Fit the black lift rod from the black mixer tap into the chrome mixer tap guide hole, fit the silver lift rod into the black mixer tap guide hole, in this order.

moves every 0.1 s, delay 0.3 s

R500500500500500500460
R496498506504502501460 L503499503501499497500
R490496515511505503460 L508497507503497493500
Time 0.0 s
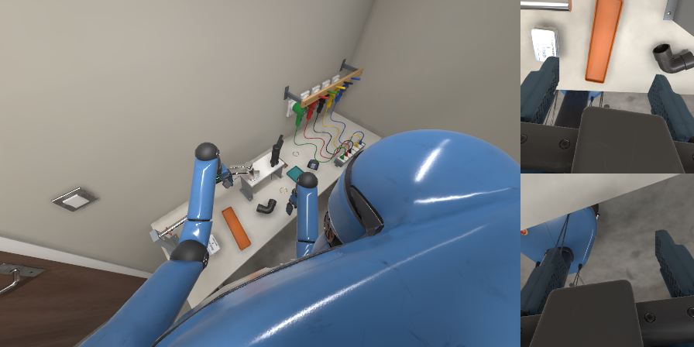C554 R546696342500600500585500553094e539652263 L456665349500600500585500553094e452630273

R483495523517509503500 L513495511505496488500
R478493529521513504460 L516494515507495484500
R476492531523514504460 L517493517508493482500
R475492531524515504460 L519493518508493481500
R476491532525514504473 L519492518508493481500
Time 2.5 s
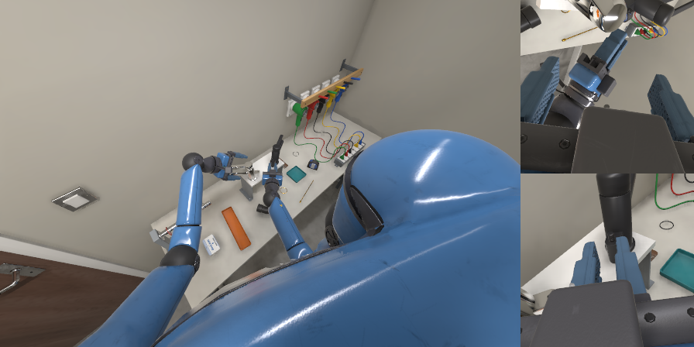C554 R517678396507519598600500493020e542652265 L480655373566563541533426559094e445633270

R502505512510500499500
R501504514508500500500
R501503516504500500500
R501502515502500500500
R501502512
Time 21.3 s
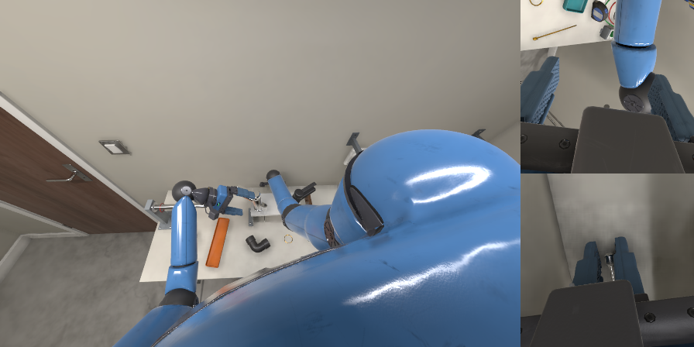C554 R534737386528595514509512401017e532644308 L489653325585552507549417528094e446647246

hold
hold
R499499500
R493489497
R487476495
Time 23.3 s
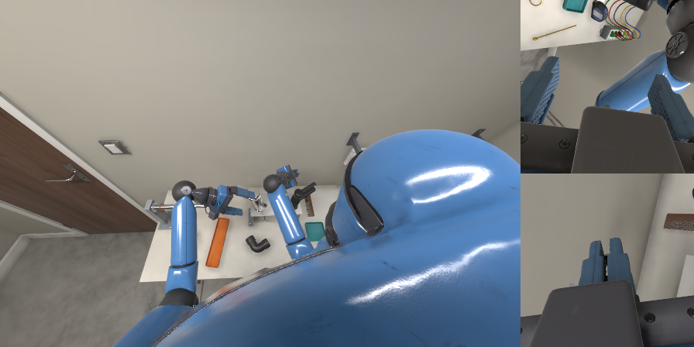C554 R546665373555547569547551428007e544652261 L489653325585552507549417528094e446647245

R489459465512489473500
R486462465511489472500
R484466465511490472500
R483471466511492472500
R484477468509494474500
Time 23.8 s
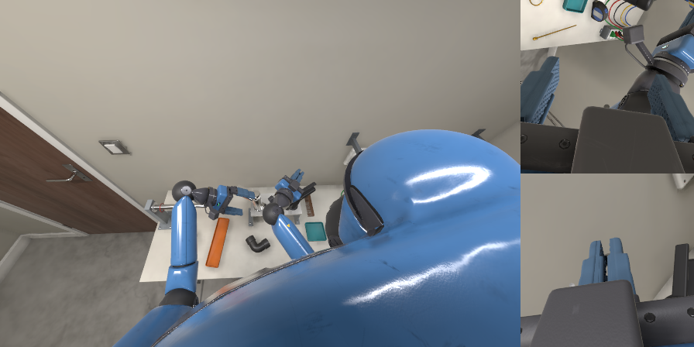C554 R541641355550502587582532452007e563645243 L489653325585552507549417528094e446647246

R488490478506496480500
R493502489504498487500
R497504495502500494500
hold
hold
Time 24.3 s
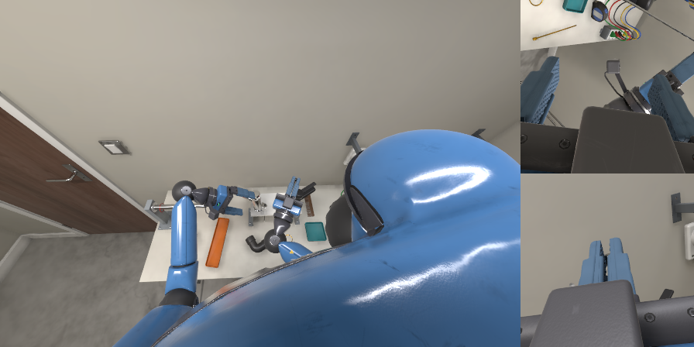C554 R534633342536474590593503464007e578639244 L489653325585553507549417528094e445647245

hold
R501502500
R501505500
R501505499
R500505499
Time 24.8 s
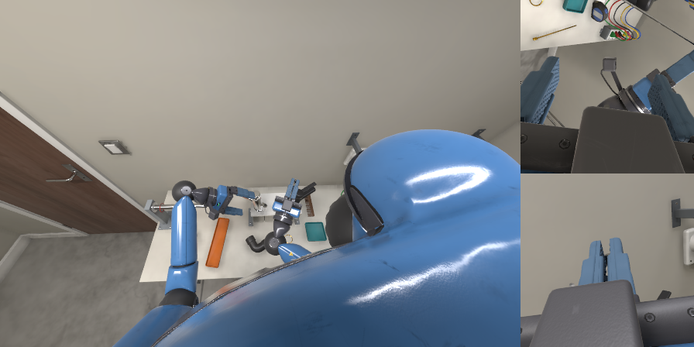C554 R534633341535472589593501464007e580639245 L489653325585552507549417528094e446647245

R500505500
R500503500
R500502500
hold
hold
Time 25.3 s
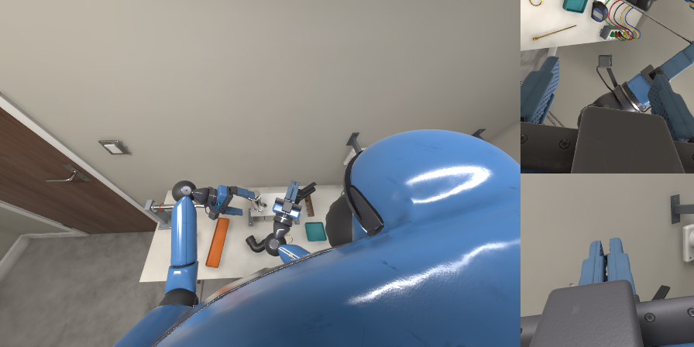C554 R534636341535472589593501464007e579639245 L489653325585552507549417528094e446647245

hold
R500510500
R500523500
R500533500
R500541500
R500546500
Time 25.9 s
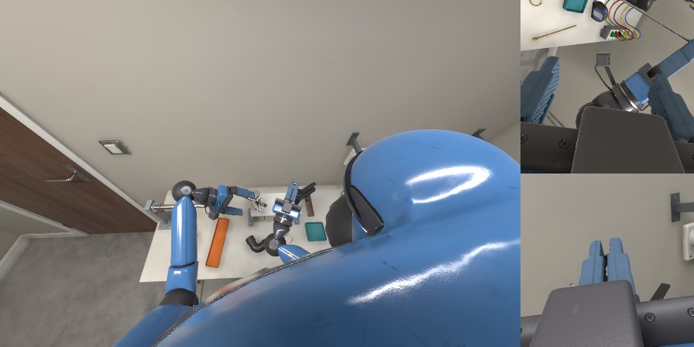C554 R534640341535472589593501464007e578640245 L489653325585552507549417528094e446647245

R500547500
R500548500499500500500
R500546500
R501538500
R501529500
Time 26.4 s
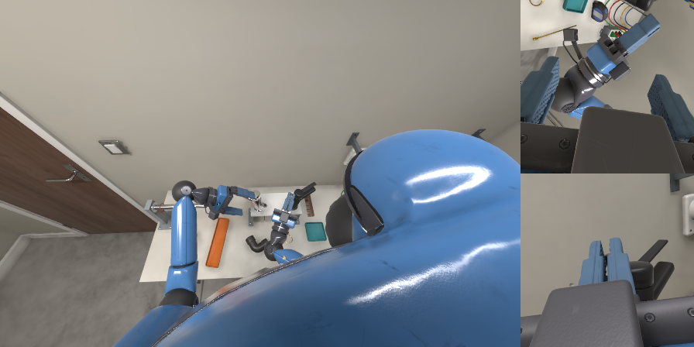C554 R534664340535471589593501464007e572644250 L489653325585553507549417528094e446647245

R501520500
R501513500
R501507500
hold
hold
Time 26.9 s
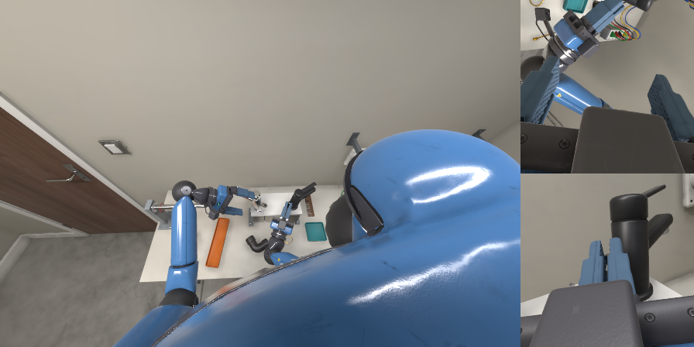C554 R534682341535472589593500464007e565647254 L489653325585552507549417528094e446647245

hold
R501501499499500500514
R501501499499500500513
hold
hold
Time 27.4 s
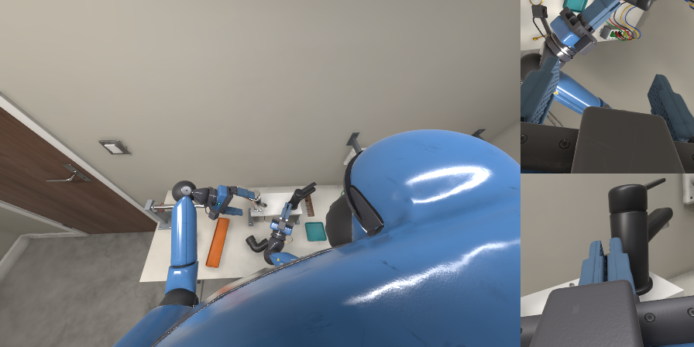C554 R534682341534472589593500464007e565647254 L489653325585552507549417528094e446647245

hold
hold
R499499499
R497496492
R494492484502500499500
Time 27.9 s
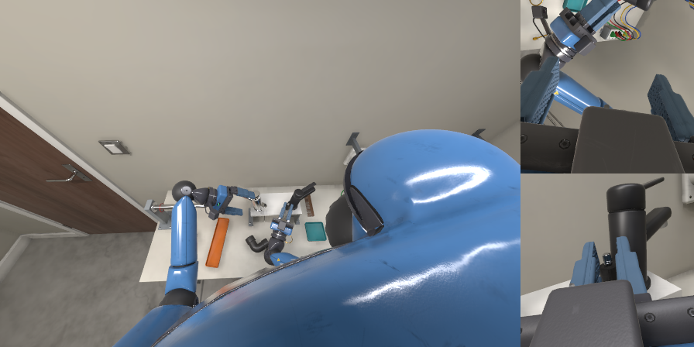C554 R534683341535472590593500464020e565647255 L489653325585553507549417528094e445647245

R492484479508500497500
R491476478515500495500
R492470480520500492500
R493468484522501491500
R494473487519501493500
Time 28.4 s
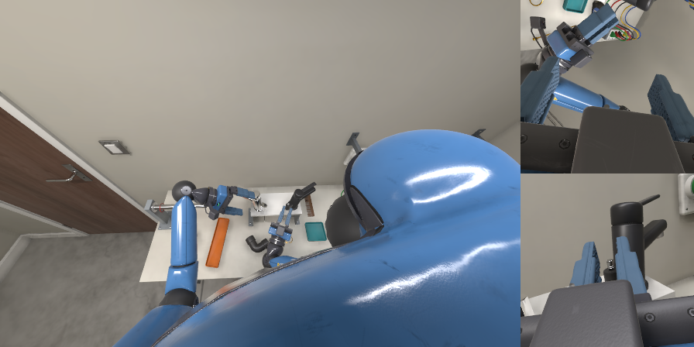C554 R531676332533461586593500464020e568647260 L489653325585553507549417528094e445647245

R495480489514500495500
R498490494
R500497498502500499500
hold
hold
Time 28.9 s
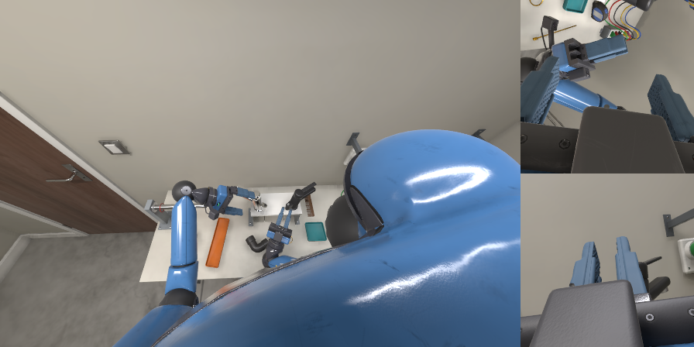C554 R528664325528435571593500464020e565648259 L489653325585552507549417528094e446647245

hold
hold
hold
R500500501
hold
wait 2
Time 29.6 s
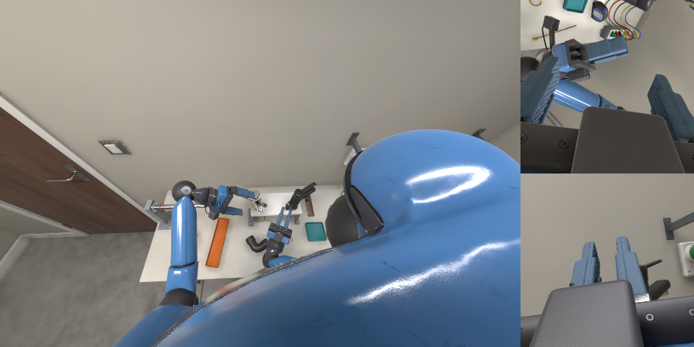C554 R528664325527434570593500464020e565648259 L489653325585552507549417528094e446647245

hold
hold
hold
hold
hold
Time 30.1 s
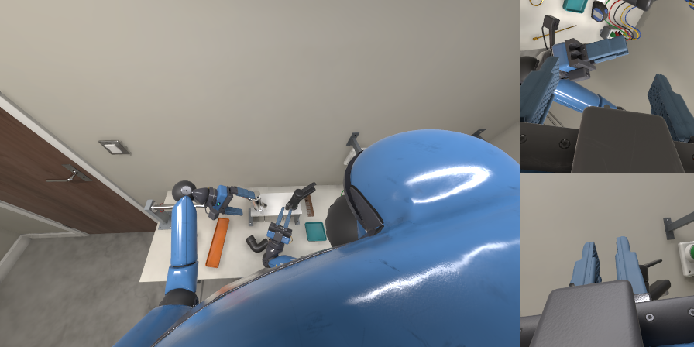C554 R528664326527434570593500464020e565648259 L489653325585552507549417528094e446647245

hold
hold
hold
hold
hold
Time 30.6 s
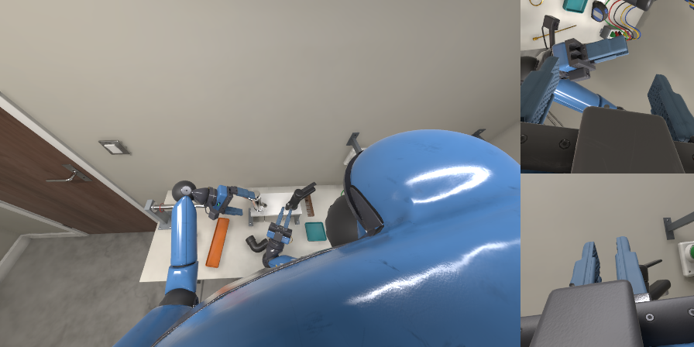C554 R528664326527434570593500464020e565648259 L489653325585552507549417528094e446647245

done
